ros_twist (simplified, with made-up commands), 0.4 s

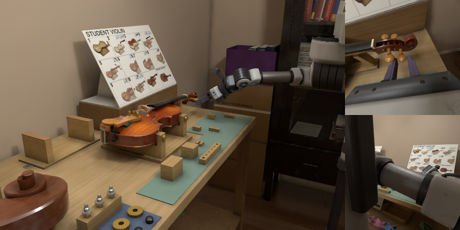R 718 -253 60, 81 -12 -57, -15 -99 0, 26. Base. Camera 362 1058 464, 33 -89 -33, -94 -35 0

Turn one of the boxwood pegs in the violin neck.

twist: {linear: {x: -0.033, y: 0.016, z: 0.030}, angular: {x: 0.00, y: 0.00, z: 0.00}}
gripper: {position: 0.026}
cmd_vel: {linear: {x: 0.000, y: 0.000}, angular: {z: 0.000}}
